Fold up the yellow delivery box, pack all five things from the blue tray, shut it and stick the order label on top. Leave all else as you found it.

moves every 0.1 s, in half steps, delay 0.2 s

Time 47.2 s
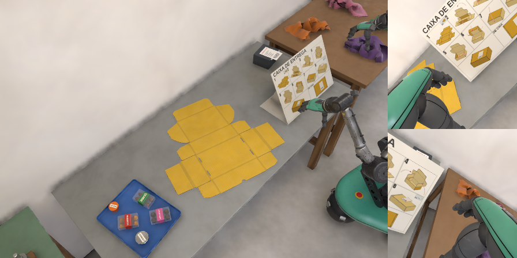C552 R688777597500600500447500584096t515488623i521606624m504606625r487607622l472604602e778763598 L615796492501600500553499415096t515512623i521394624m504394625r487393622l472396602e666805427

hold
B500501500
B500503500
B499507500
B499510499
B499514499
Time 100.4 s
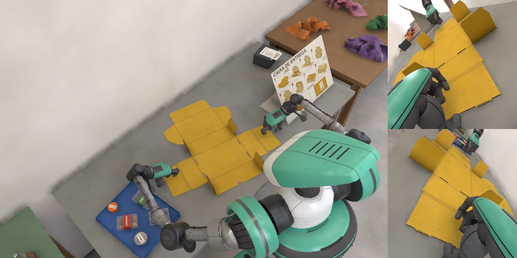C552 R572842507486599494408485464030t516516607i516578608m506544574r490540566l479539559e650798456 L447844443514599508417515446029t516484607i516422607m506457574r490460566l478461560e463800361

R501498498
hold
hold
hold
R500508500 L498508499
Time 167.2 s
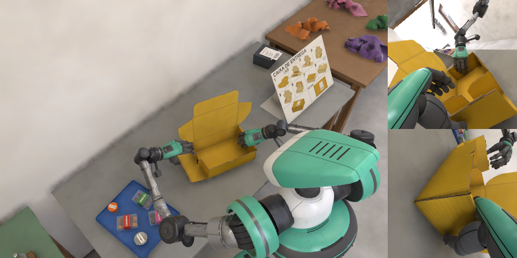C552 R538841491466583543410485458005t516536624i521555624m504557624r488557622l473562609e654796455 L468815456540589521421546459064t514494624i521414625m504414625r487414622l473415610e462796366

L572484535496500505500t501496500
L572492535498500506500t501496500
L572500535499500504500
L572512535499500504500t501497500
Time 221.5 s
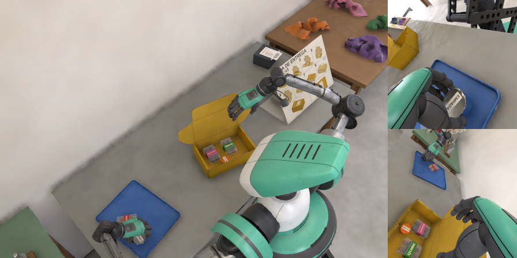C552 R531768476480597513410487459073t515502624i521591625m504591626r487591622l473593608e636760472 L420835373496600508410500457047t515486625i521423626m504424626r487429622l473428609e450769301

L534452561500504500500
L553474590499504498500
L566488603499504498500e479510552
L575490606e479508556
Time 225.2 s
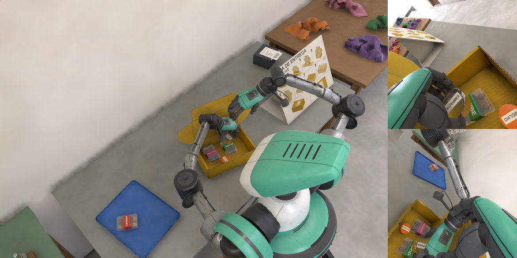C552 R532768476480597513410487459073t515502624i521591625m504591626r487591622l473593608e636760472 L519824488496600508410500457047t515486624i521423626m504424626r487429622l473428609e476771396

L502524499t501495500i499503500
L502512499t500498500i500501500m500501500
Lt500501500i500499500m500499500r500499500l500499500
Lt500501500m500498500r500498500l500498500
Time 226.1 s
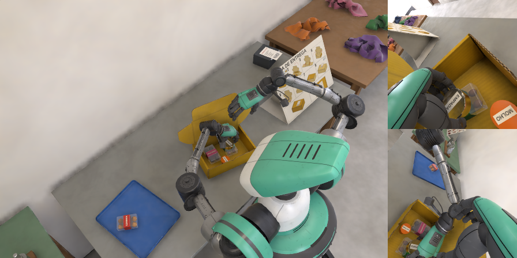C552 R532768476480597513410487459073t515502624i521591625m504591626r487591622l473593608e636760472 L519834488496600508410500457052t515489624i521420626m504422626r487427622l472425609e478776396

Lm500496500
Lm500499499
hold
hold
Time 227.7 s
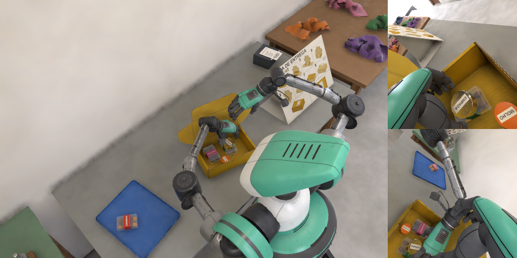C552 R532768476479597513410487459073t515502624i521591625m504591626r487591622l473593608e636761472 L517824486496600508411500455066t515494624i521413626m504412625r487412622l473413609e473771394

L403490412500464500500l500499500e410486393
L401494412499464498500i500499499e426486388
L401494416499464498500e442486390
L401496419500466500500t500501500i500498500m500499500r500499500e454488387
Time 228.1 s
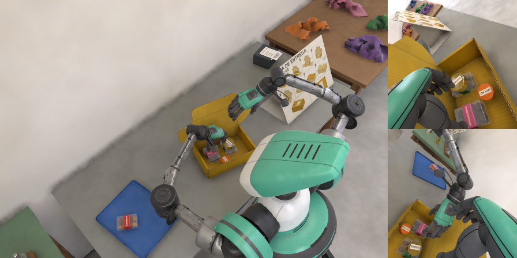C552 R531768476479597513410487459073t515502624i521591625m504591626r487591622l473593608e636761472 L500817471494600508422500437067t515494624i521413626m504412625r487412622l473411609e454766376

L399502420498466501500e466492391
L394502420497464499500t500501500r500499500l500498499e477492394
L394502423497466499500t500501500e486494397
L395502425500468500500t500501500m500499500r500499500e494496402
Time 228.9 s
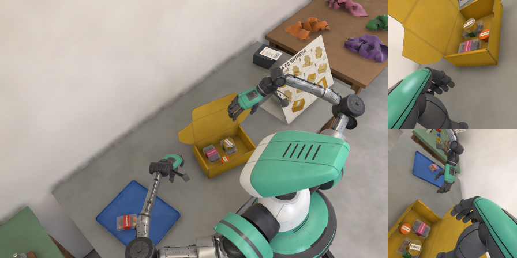C552 R532768475480597513410487459073t515502624i521591625m504591626r487591622l473593608e636760472 L458817438492600504461501408070t515496624i521410626m504411625r487410622l473411609e442763329

L399506420500470500500t500501500i500499500e520498430
L399506417500470500500t500501500m500499500r500499500l500499499
L403504415500470500500t500501500
L406502413498470501500t500501500i500499500m500499500r500499500l500498499
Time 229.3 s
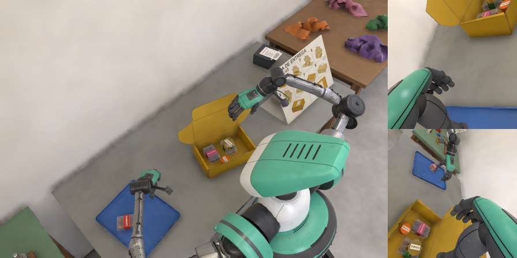C552 R532768475479597513410487459073t515502624i521591625m504591626r487591622l473593608e636760472 L433818418491600502487500401072t515497624i521410626m504410625r487409622l472408608e446762311

L408504409498470501500t500501500
L414502415500472500500
L447500446500484500500
hold
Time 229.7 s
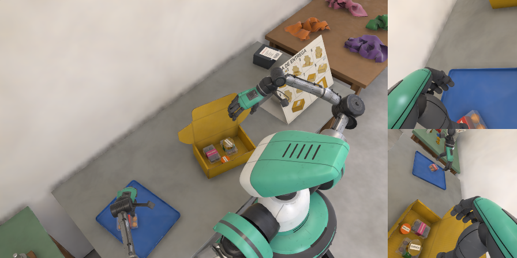C552 R532767475479597513410487459073t515502624i521591625m504591626r487591622l473593608e636761472 L412819399491600499510500401074t515498624i521409626m504409625r487408622l473409609e451762299

L500500500498500501500
hold
L501506502
L499538503500502500500
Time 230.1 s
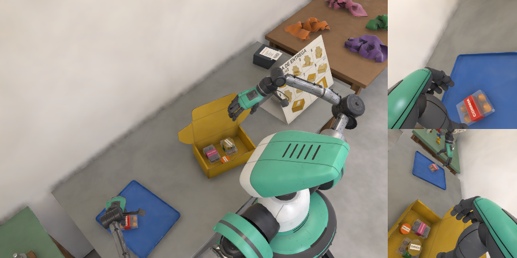C552 R532767475480597513410487459073t515502624i521591625m504591626r487591622l473593608e636761472 L405819392491600499517500402074t515498624i521408626m504409625r487408622l473409608e453762296

L499570503500504500500
L499576503
L500566500500502500500
L500552500
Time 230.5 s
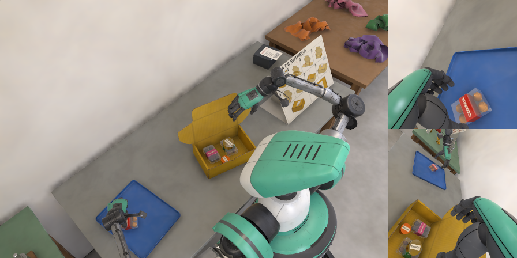C552 R532767475479597513410487459073t515502624i521591625m504591626r487591622l473593608e636761472 L405827392491600498516500401074t515498624i521408626m504409625r487408622l473409608e452763298

L500542500
L500524500e495496508
Le498494504
hold
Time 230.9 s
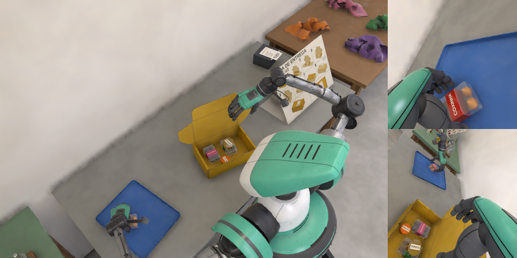C552 R532768475480597513410487459073t515502624i521591625m504591626r487591622l473593608e636761472 L405839392491600498515500401074t515498624i521408626m504409625r487408622l473409608e451766300

Lt500497500i500502500m500503500r500502500l499503501
Lt500495500i500504500m500505500r500505500l499505501
Lm500505500l500504500
Lt500495500i500504500m500505500r500505500l500501499
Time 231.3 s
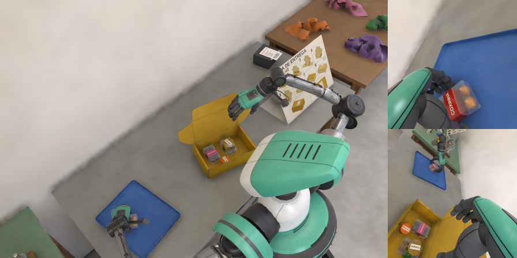C552 R532768475480597513410487459073t515502624i521591625m504591626r487591622l473593608e636760472 L405841392491600498515500401073t515498624i521409626m504409625r487408622l473410609e451765300

Lt500496500i500504500m500505500r500505500l499498499
Lt500496500i500504500m500505500r500505500l499497498
Lt500496500i500504500m500505500r500505500l499492498
Lt500496500i500504500m500505500r500505500
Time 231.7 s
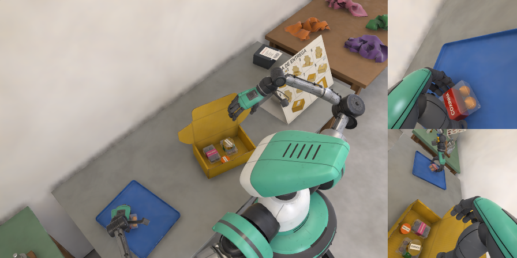C552 R532768475480597513410487459073t515502624i521591625m504591626r487591622l473593608e636760472 L405841392491600498515500401062t515492624i521414626m504416625r487415622l474418611e451765300

Lt500496500i500505500m500505500r500505500
Lt500501500i500505500m500499500r500505500
Li500505500m500499500r501500500
Lt500498500i500501500m500501500r500501500
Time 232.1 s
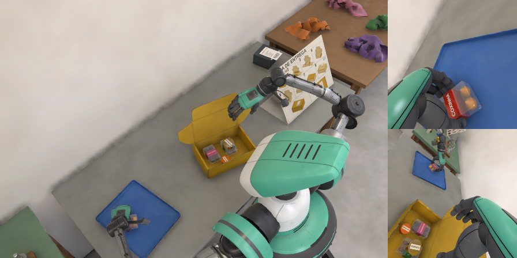C552 R532768476480597513410487459073t515502624i521591625m504591626r487591622l473593608e636760472 L405841392491600498515500401054t515489624i521419626m504420625r487420622l473411609e451765300

Lt500492500i500501500m500503500
Lt500487499i500503499m500504499r500502500
Lt500487498i500505499
Li500506499m500504499
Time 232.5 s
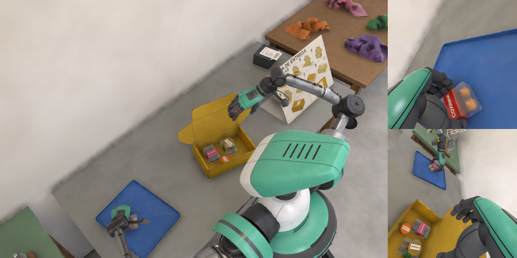C552 R532768475480597513410487459073t515502624i521591625m504591626r487591622l473593608e636760472 L405841392491600498515500401053t515489625i521421626m504421625r487422622l472410609e451765300

Lt500488499
Lr500503499
hold
L502496499
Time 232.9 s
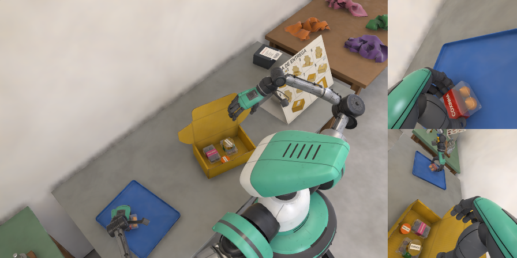C552 R532768475480597513410487459073t515502624i521591625m504591626r487591622l473593608e636760472 L405841392491600498515500401051t516487624i521421625m504421625r487421622l472410609e451765300

L502480499
L500458500
L501430502
L504412507500502500500
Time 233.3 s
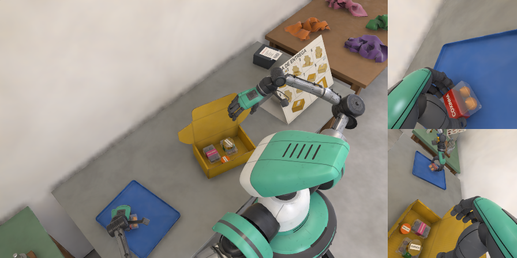C552 R532768476480597513410487459073t515502624i521591625m504591626r487591622l473593608e636760472 L405840392491600498515500401051t516488624i521421625m504421625r487422621l472410609e451765300

L520426535500512500500
L539450568500524500500
L558472594500532500500
L571484604500538500500e470500569
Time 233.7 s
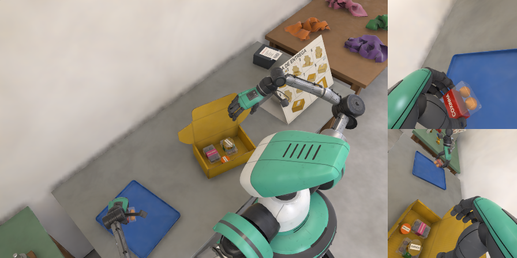C552 R532767475480597514410487459073t515502624i521591625m504591626r487591622l473593608e636760472 L407823395491600499512500401051t516488624i521421625m503421625r487422621l472410609e451762299

L583492604500540500500e471498578
L591490598500542500500
L598490589500542500500
L600490586500542500500
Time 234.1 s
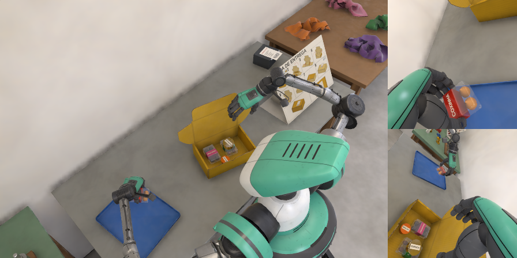C552 R531768476480597513410487459073t515502624i521591625m504591626r487591622l473593608e636760472 L419819414491600501488500401051t516488624i521421625m503421625r487422621l472410609e445762313

L604490581500542500500t499488499m501504500r501502500e491500579
L607486579502542499500e496498583
L608486576502542499500e502500589
L610488575500542500500e509504596
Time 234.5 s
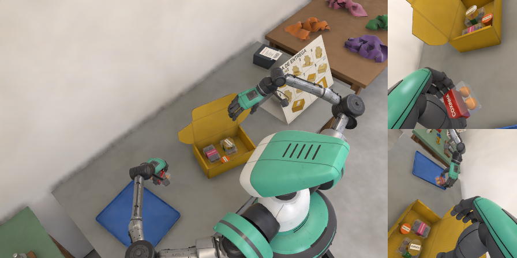C552 R532768475480597514410487459073t515502624i521591625m504591626r487591622l473593608e636761472 L443817436492600504454499411051t516488624i521421625m504421625r487422621l472410609e442763331

L609490577500540500500e518504602
L607494579500540500500e529506608
L606498580500536500500e538506608
L606506580502534499500e550510608
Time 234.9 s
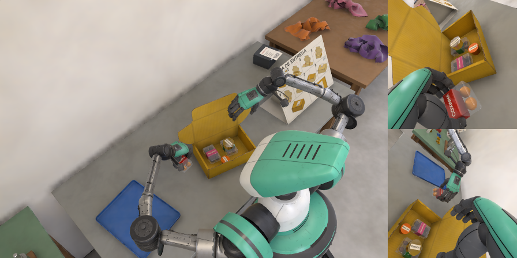C552 R532768475480597514410487459073t515502624i521591625m504591626r487591622l473593608e636761472 L467815453494600506428500430051t515488624i521421625m504421625r488421622l472410609e444764353

L606514580502530499500e561512603
L600516574502524499500e568512594
L561512544501514502500
L521502515
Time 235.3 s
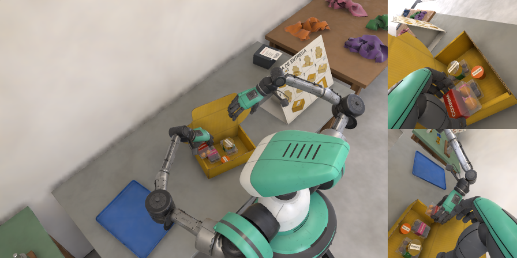C552 R532767476480597514410487459073t515502624i521591625m504591626r487591622l473593608e636760472 L490816471496600507413500451051t515488624i521421625m504421625r488421622l472410609e455766376

L497498499502500499500
hold
hold
L500530500
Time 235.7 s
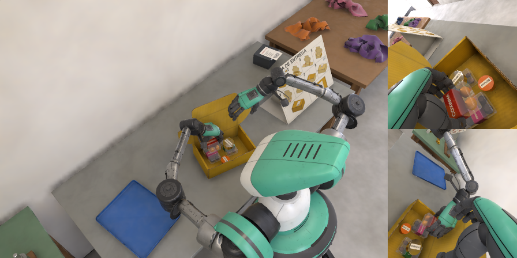C552 R532768476480597513410487459073t515502624i521591625m504591626r487591622l473593608e636760472 L499818477496600508410500457051t515488624i521421625m504421625r488421622l472410609e461767384

L500558500
L500564500
L497552499
L499538498
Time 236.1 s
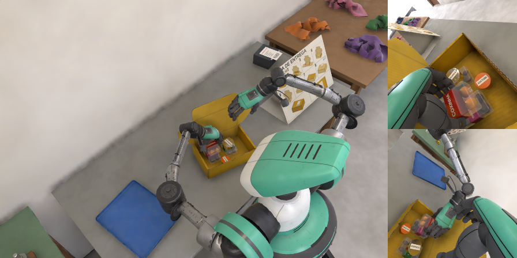C552 R532768476480597513410487459073t515502624i521591625m504591626r487591622l473593608e636760472 L498824477497600508410500457051t515488624i521421625m504421625r488421622l472410609e461770384

L500524500t500491499i500505500m500503499r500502500
L500512500t500497500i500502500m500501500r500501500
Lt500501500i500499500m500499500r500499500
L499502498t500501500i500498500m500498500r500498500l500499499
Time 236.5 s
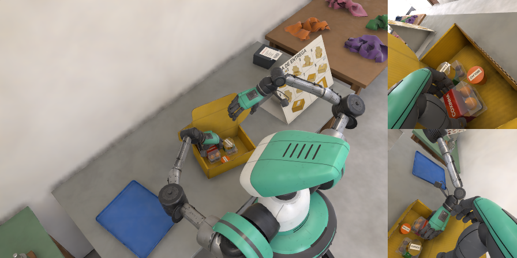C552 R532768476480597513410487459073t515502624i521591625m504591626r487591622l473593608e636760472 L498833477497600508410500457051t515488624i521421625m504421625r488421622l472410609e463775384

Lt500502500i500498500m500498500r500497500l500498499
Lt500502500i500497500m500497500r500497500l500496499
Lt500504500i500495500m500495500r500494500l499494498
Lt500502500l499495498
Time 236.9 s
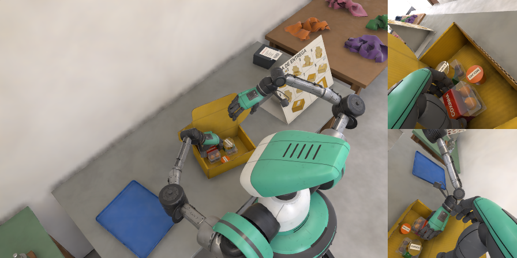C552 R532768476480597513410487459073t515502624i521591625m504591626r487591622l473593608e636760472 L498834477496600508410500457055t515490624i522419625m504419625r488420622l473411609e463775384

Ll500499500
Ll500502501
Ll500504501
Ll500504501
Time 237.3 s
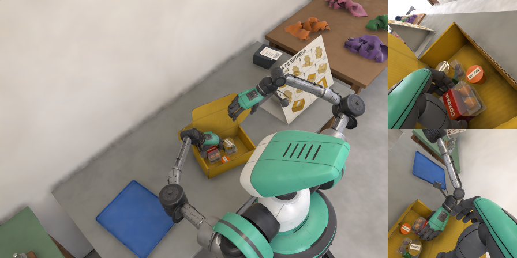C552 R532768476480597513410487459073t515502624i521591625m504591626r487591622l473593608e636760472 L498834477496600508410500457062t515492624i522414625m504415625r488414622l472406607e463775384

Ll500503501
hold
hold
L500472500e494480502
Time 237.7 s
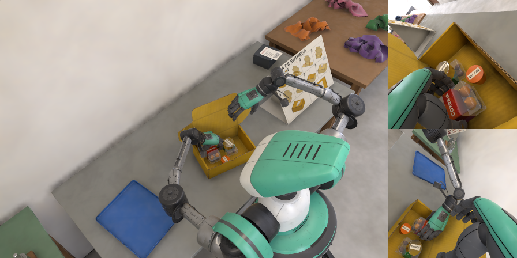C552 R532768476480597513410487459073t515502624i521591625m504591626r487591622l473593608e636760472 L498834477496600508410500457063t515492624i522414625m504414625r488414622l472410609e463775384

L498444497t500501500i499499500m500499500r500499500e488466496
L486428485503498501500e475464480
L468426468506498498500t500503500i500497500m500497500r500497500l500498499e461470458
L437444443511496498500m500497500e442482423
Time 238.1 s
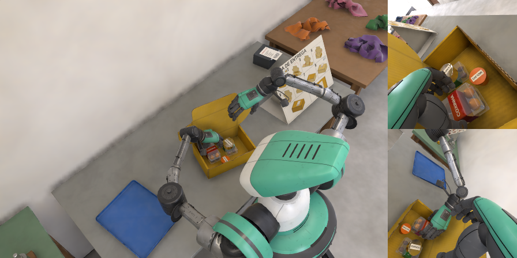C552 R532768476480597513410487459073t515502624i521591625m504591626r487591622l473593608e636760472 L498828477496600508410500457063t515492624i521414625m504414625r488414622l472411609e461772384

L414464425515494498500r500497500l500497499e435496394
L403476415517494496500t500503500i500497500m500497500r500497500l500497499e442504380
L403478412517492496500e456506376
L405478411516492499500t500505500i500495500m500495500r500496500l500497499e469506377
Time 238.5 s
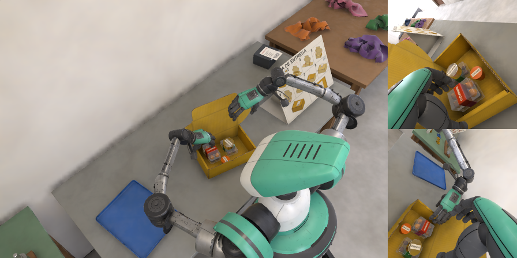C552 R532768476479597513410487459073t515502624i521591625m504591626r487591622l473593608e636761472 L488817468497599514411504455068t515495624i521411625m504411625r488411622l472410608e450767368

L405478414516492499500t500503500i500498500m500498500r500498500l500498499e481506381
L405478414515492498500t500505500i500495500m500495500r500495500l500496498e492502387
L403478415515492498500t500503500i500498500m500497500r500497500l500498499e500498393
L403478415516492499500t500505500i500495500m500495500r500494500l500497499
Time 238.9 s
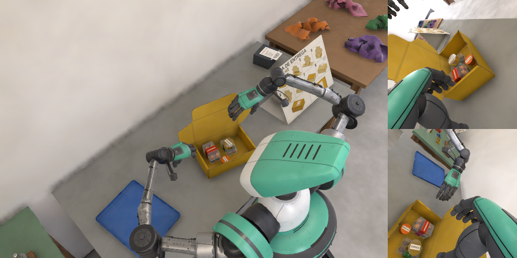C552 R532768475479597513410487459073t515502624i521591625m504591626r487591622l473593608e636760472 L465810447497596529414512450077t515499624i521407625m504407625r488407622l472405607e442768341

L405478414516492499500t500503500i500498500r500497500l500499500
L405478414516492499500t500505500i500495500m500495500r500495500l500496498
L412480421516492499500
L445488452509494499500
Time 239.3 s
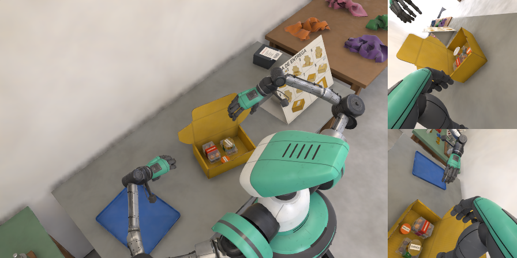C552 R531768475479597513410487459073t515502624i521591625m504591626r487591622l473593608e636761472 L444805429495591541418520447087t515504624i521402625m504402625r488401622l472402606e444768319

L482496483
hold
hold
hold
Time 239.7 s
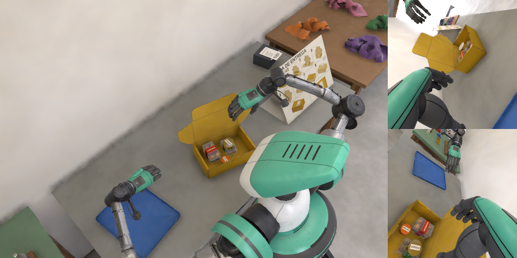C552 R532767475480597514410487459073t515502624i521591625m504591626r487591622l473593608e636761472 L431802418494588548420525445093t515508624i521399625m504399625r488399622l472401605e447768309

hold
B499500496
B497500483
B495499466
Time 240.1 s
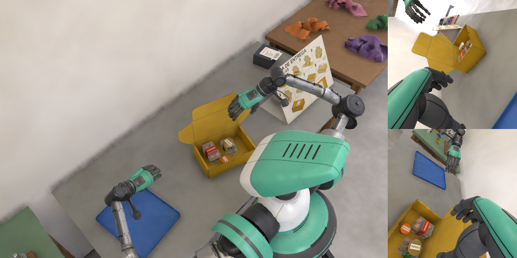C552 R532767475480597513410487459073t515502624i521591625m504591626r487591622l473593608e636761472 L431802418494588547420524445093t515508624i521399625m504399625r488399622l472401605e447768309

B492499451
B490499441
B489499436
B490498437
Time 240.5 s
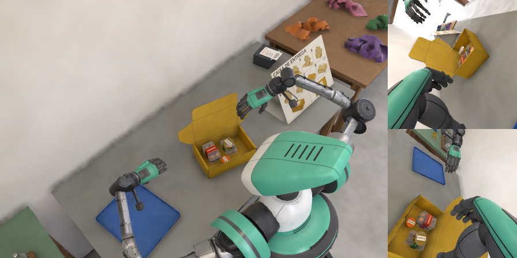C552 R540768476481597515407487465073t515502624i521591625m504591626r487591622l473593608e647761464 L436803427498588548416524451093t515508624i521399626m504399625r488399622l472401605e444768319

B491499444
B493499455
B495499470
B498500487
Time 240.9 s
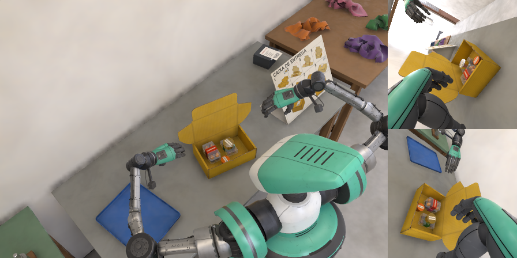C552 R566767476484597518402487483073t515502624i521591625m504591626r487591622l473593608e668761444 L454802446506588547409524467093t515508624i521399625m504399625r488399622l472400605e441768339

hold
hold
hold
hold
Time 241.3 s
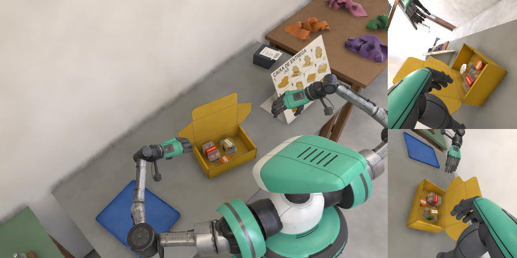C552 R575767474485597519401487490073t515502624i521591625m504591626r487591622l473593608e673761437 L462802453510588546406524474093t515508624i521399625m504399625r488399622l472400605e440768345

hold
hold
Le502518504
Le504532501
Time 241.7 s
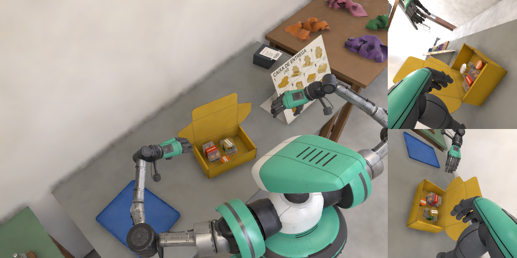C552 R575768474485597519401487490073t515502624i521591625m504591626r487591622l473593608e673761437 L462802453510588547406524474093t515508624i521399625m504399625r488399622l472400605e440768345

Le506538502
Le506536505
Le508536506
Le509538507
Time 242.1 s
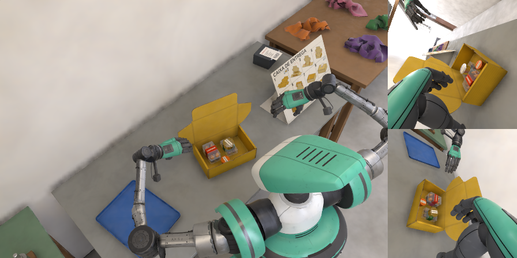C552 R575768474485597519401487490073t515502624i521591625m504591626r487591622l473593608e673761437 L461802453510588547406524474093t515508624i521399625m504399625r488399622l472400605e441773345

Le511542511
Le514546514
Le518548516
Le521550519
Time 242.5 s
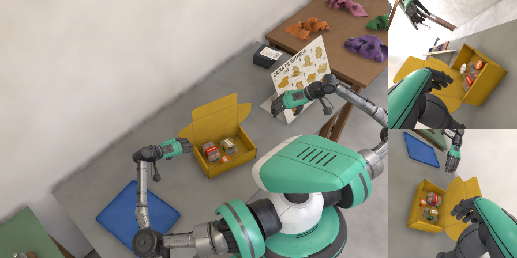C552 R575768474485597519401487490073t515502624i521591625m504591626r487591622l473593608e673761437 L462802453510588547406524474093t515508624i521399625m504399625r488399622l472400605e443782347

L500500500e519544520
Le511524511
hold
hold
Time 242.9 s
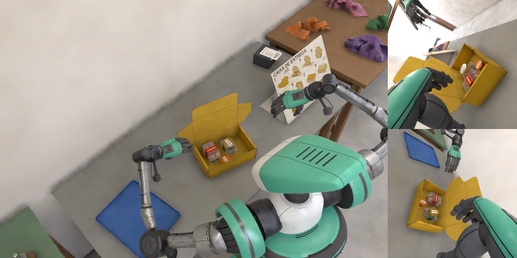C552 R575768474485597519401487490073t515502624i521591625m504591626r487591622l473593608e673761437 L462802453510588547407525474093t515508624i521399626m504399625r488398622l472400605e447792351

hold
R489538530505484507500t500497500i500503500m500503500r500503500l500502499
R477576561511468511500t500498500i500502500r500502500
R472592577513464513500t500495500i500505500m500506500r500506500l500505498 L500500503
